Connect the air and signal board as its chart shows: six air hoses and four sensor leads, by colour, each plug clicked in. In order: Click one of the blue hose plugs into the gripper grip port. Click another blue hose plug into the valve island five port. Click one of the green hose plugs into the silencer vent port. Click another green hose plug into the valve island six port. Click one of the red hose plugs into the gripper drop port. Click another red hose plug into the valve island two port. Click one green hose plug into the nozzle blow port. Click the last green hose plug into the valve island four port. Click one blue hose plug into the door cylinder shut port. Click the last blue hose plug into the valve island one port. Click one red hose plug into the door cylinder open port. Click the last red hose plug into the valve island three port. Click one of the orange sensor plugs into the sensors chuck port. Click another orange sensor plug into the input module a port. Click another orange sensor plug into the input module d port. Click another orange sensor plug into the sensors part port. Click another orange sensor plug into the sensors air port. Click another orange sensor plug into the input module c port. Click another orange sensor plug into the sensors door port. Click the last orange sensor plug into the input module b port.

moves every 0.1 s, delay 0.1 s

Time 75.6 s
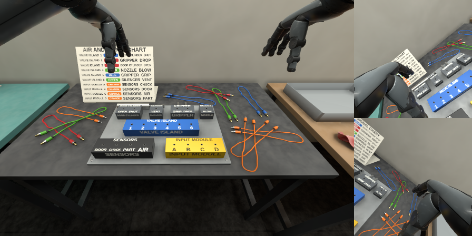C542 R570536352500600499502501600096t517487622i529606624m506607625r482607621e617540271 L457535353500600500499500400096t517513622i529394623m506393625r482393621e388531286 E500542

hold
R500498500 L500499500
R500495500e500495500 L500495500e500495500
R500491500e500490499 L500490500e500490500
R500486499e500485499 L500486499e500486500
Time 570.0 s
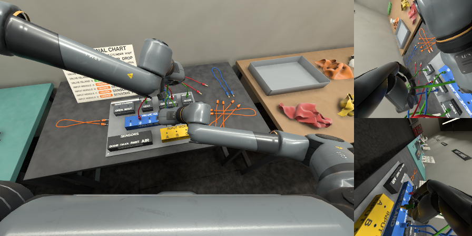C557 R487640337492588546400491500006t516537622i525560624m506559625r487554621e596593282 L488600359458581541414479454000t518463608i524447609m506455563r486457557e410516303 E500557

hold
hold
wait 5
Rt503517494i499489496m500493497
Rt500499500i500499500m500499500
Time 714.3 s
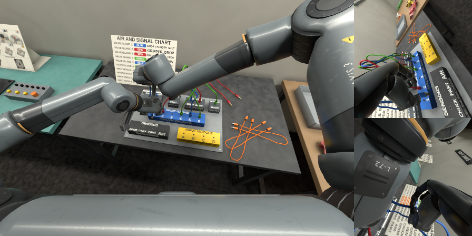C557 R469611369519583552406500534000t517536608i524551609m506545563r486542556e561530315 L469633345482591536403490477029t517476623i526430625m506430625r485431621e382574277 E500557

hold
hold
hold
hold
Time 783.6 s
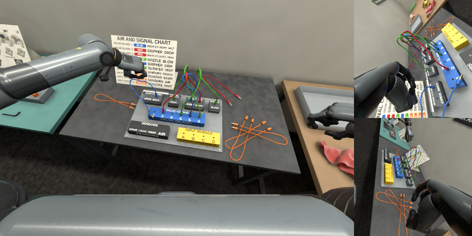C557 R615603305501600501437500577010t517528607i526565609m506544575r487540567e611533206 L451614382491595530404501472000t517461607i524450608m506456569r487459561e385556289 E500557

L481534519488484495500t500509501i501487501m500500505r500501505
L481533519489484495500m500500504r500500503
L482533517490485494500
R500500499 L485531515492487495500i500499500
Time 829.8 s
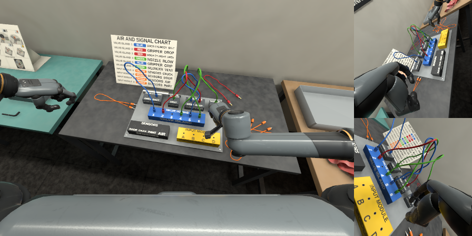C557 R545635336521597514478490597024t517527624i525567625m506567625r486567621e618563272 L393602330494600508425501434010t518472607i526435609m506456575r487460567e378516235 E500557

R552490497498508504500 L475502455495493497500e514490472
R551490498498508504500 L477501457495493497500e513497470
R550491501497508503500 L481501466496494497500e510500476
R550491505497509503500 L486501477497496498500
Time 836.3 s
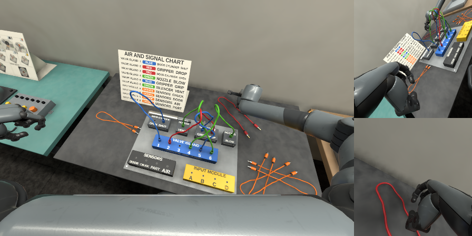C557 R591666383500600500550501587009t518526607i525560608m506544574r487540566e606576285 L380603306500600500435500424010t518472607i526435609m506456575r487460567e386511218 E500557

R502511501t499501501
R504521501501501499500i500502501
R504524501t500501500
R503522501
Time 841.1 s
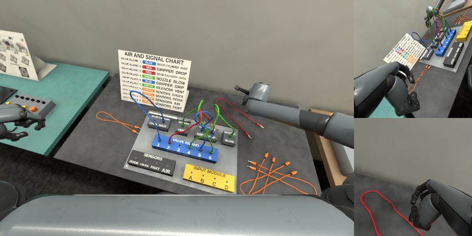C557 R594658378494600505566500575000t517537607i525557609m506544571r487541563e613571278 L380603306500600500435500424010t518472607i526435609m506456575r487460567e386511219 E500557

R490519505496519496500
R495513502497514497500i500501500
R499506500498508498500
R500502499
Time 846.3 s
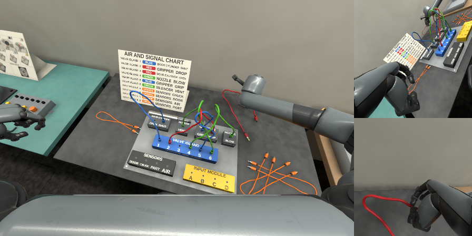C557 R593648380492599512583500555000t518536608i524552610m506545563r487542557e612571280 L380603306500600500435500424010t518472607i526435609m506456575r487460567e386511218 E500557

R503448498504499503500
R503448497503498503500
R504448497503498503500
R504448497502498502500
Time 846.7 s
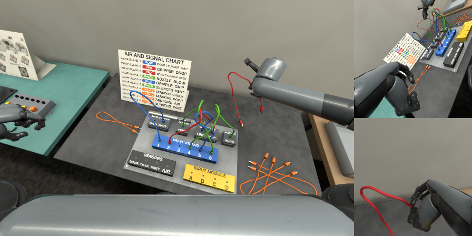C557 R594624379488597519582499557000t518536608i524552610m506545563r486543556e618559274 L380603306500600500435500424010t518472607i526435609m506456575r487460567e386511219 E500557

R504448497502497502500e507471487
R505448497502497502500e506470486
R505448496502497502500
R505448497502497502500
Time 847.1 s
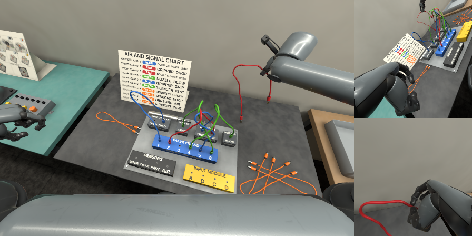C557 R596602377484596522580499560000t518536608i524552610m506545563r486543556e621547268 L380603306500600500435500424010t518472607i526435609m506456575r487460567e386511219 E500557

R505448497502497502500
R505449496501498502500
R505452497501498501500
R504458498502497501500
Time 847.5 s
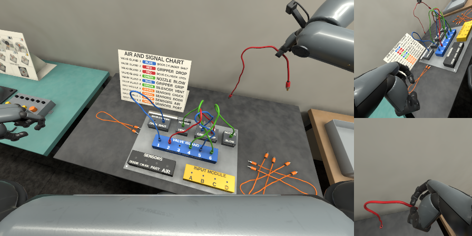C557 R598579376480595524578500563000t518536608i524552610m506545563r486543556e622538263 L380603306500600500435500424010t518472607i526435609m506456575r487460567e386511219 E500557

R503466498
R503472498501499501500
R503479499
R502485499500499501500
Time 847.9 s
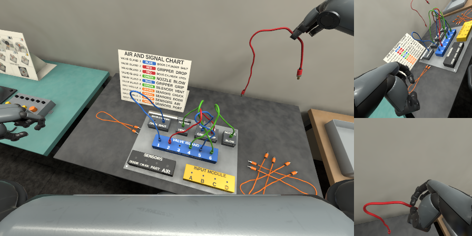C557 R600563375478594526576499565000t518536608i524552610m506545563r486543556e622533261 L380603306500600500435500424010t518472607i526435609m506456575r487460567e386511219 E500557

R501492499
hold
R500499500
hold
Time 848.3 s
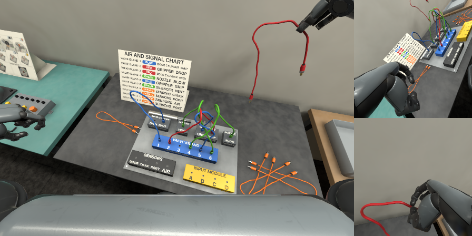C557 R600559375477594526575500566000t518536608i524552610m506545563r486543556e622533260 L380603306500600500435500424010t518472607i526435609m506456575r487460567e386511218 E500557

hold
hold
hold
hold
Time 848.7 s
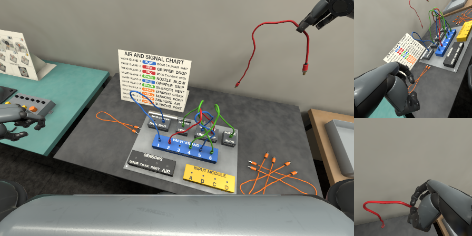C557 R600559375477594526575500566000t518536608i524552610m506545563r486543556e622533260 L380603306500600500435500424010t518472607i526435609m506456575r487460567e386511218 E500557

hold
hold
hold
hold
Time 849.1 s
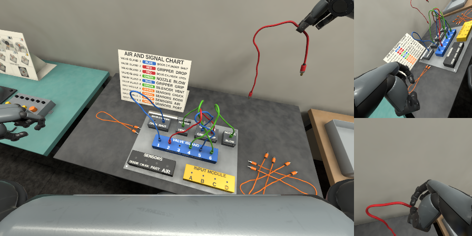C557 R600559375477594526575500566000t518536608i524552610m506545563r486543556e622533261 L380603306500600500435500424010t518472607i526435609m506456575r487460567e386511218 E500557

hold
hold
hold
hold
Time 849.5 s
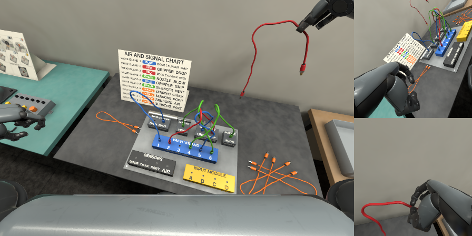C557 R600559375477594526575500566000t518536608i524552610m506545563r486543556e622533261 L380603306500600500435500424010t518472607i526435609m506456575r487460567e386511218 E500557

hold
hold
hold
hold
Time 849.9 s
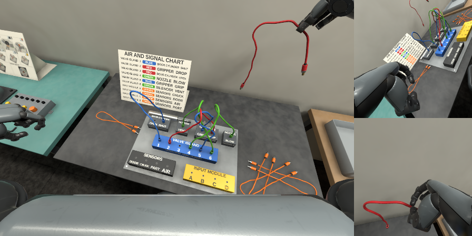C557 R600559375477594526575500566000t518536608i524552610m506545563r486543556e622533261 L380603306500600500435500424010t518472607i526435609m506456575r487460567e386511218 E500557

B499500497
B497500489
B493500474
R501499498 L501499500 B488500459
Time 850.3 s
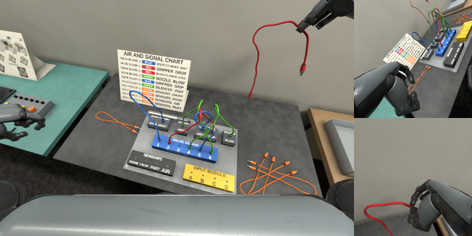C557 R600559375477594526575500566000t518536608i524552610m506545563r486543556e622533260 L380603306500600500435500424010t518472607i526435609m506456575r487460567e387511218 E500557

R503499497501500500500 B484501446
B482501437
R502499497 L502499498 B480501430
L501500500 B478502426
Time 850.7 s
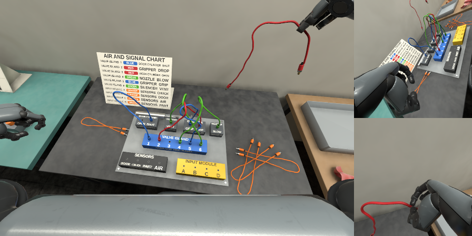C557 R600559375478594526575500566000t518536608i524552610m506545563r486543556e622532260 L380603307500600500435500424010t518472607i526435609m506456575r487460567e386511218 E500557

B477502423
R500499499 B478502425
B479502431
B481501437
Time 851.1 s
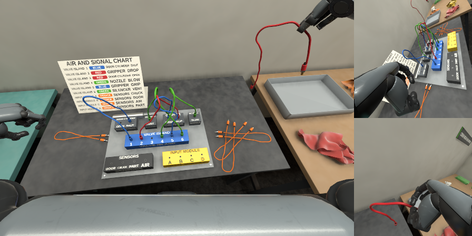C557 R600559375477594526575500566000t518536608i524552610m506545563r486543556e622532260 L380603307500600500435500424010t518472607i526435609m506456575r487460567e386511219 E500557

B483501446
R497500501 L498501500 B487501458
B491501471
R498500502 B495500485
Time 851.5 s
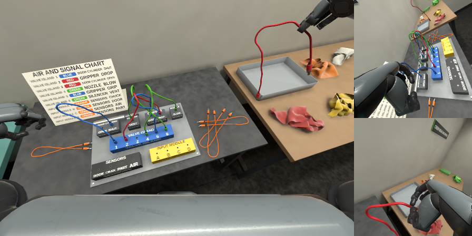C557 R600559375477594526575500566000t518536608i524552610m506545563r486543556e621532260 L380603307500600500435500424010t518472607i526435609m506456575r487460567e386511219 E500557

R497500503 L498501500 B496500501
B492500518
R499500500 B484500536
R498498497 L499499496 B476499551
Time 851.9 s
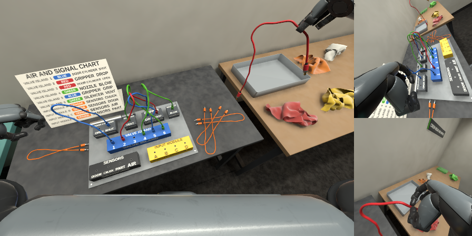C557 R600559375477594526575500566000t518536608i524552610m506545563r486543556e621532259 L380603306500600500435499424010t518472607i526435609m506456575r487460567e386511217 E500557

R497496495 B470499562
L498499494 B468498566
B468498565
B471499558
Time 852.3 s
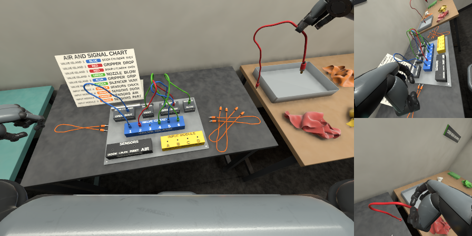C557 R600559375478594526575499566000t518536608i524552610m506545563r486543556e622533261 L380603306500600500435500424010t518472607i526435609m506456575r487460567e387511219 E500557

B477499545
L502499503 B485500531
R502501502 L502500503 B493500514
R503501502 L502501504
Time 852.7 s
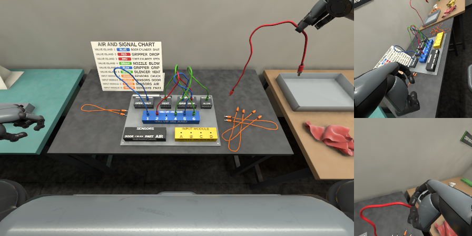C557 R599559375478594526575499566000t518536608i524552610m506545563r486543556e622533262 L380603306500600500435500424010t518472607i526435609m506456575r487460567e387511219 E500557

hold
hold
R500500499
hold
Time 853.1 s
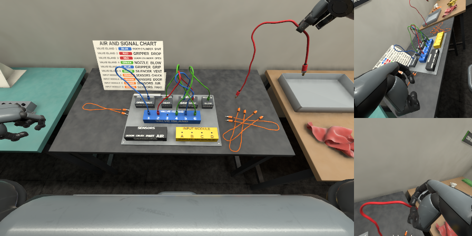C557 R600559375477594526575500566000t518536608i524552610m506545563r486543556e622533260 L380603306500600500435500424010t518472607i526435609m506456575r487460567e386511218 E500557

hold
hold
L500500501
hold
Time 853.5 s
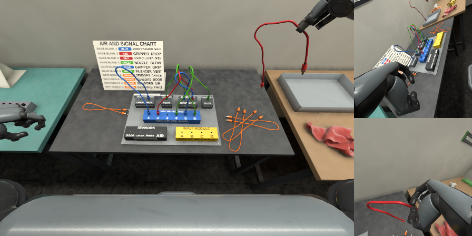C557 R600559375477594526575500566000t518536608i524552610m506545563r486543556e622533261 L380603306500600500435500424010t518472607i526435609m506456575r487460567e387511219 E500557

hold
hold
hold
hold
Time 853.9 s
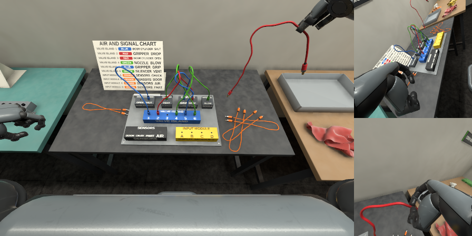C557 R600559375477594526575500566000t518536608i524552610m506545563r486543556e622533260 L380603306500600500435500424010t518472607i526435609m506456575r487460567e386511218 E500557

hold
hold
hold
hold
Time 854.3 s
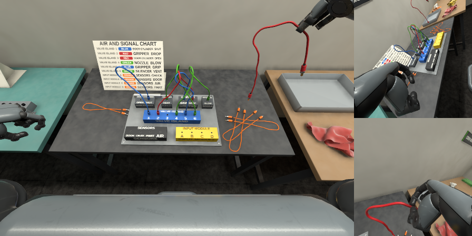C557 R600559375477594526575500566000t518536608i524552610m506545563r486543556e622533260 L380603306500600500435500424010t518472607i526435609m506456575r487460567e386511218 E500557

hold
hold
hold
hold
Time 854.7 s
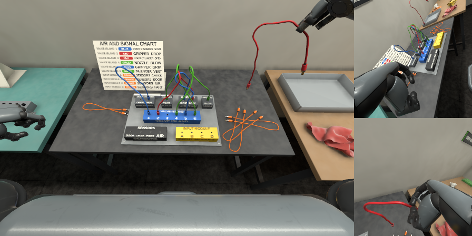C557 R600559375477594526575500566000t518536608i524552610m506545563r486543556e622533260 L380603306500600500435500424010t518472607i526435609m506456575r487460567e386511219 E500557

hold
hold
hold
hold
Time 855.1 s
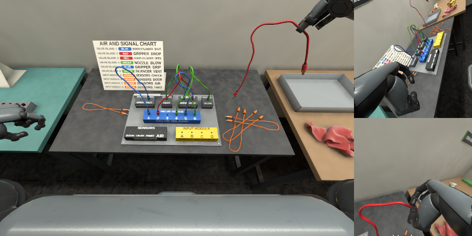C557 R600559375477594526575500566000t518536608i524552610m506545563r486543556e622533260 L380603306500600500435500424010t518472607i526435609m506456575r487460567e386511218 E500557

hold
hold
hold
hold
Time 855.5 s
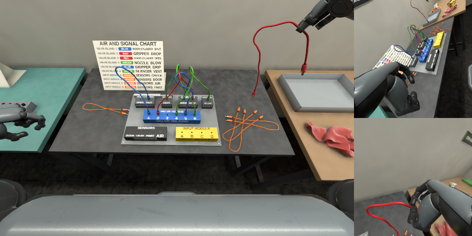C557 R600559375477594526575500566000t518536608i524552610m506545563r486543556e622533260 L380603306500600500435500424010t518472607i526435609m506456575r487460567e386511218 E500557

hold
hold
hold
hold
